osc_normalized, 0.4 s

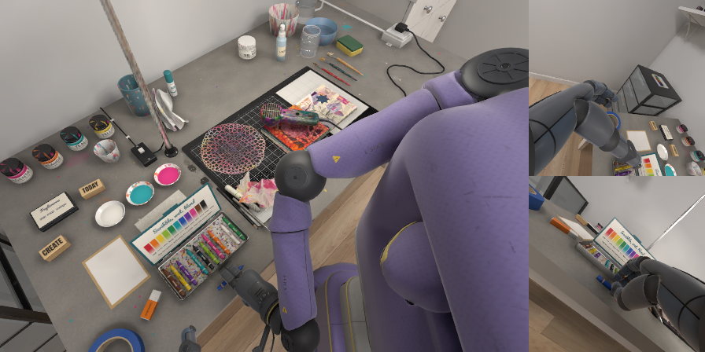R 455 -60 12, 30 -31 -90, 64 -63 43, 15, tips 25 53 95, 26 83 107, 7 83 107. L 514 97 328, 59 -67 -45, -62 -73 29, 83, tips 17 11 104, 26 -92 107, 7 -92 107. Camera 405 68 713, -1 -53 -85, -100 -1 2

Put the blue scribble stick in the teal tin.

[0.004, 0.004, -0.089, 0.000, 0.000, 0.000, 0.65, 0.000, 0.000, 0.000, 0.000, 0.000, 0.000, 0.000, 0.000, 0.000, 0.000, 0.000, 0.000, 0.000, 0.000, 0.000, -1.00, 0.000, 0.000, 0.000, 0.000, 0.000, 0.000, 0.000, 0.000, 0.000]
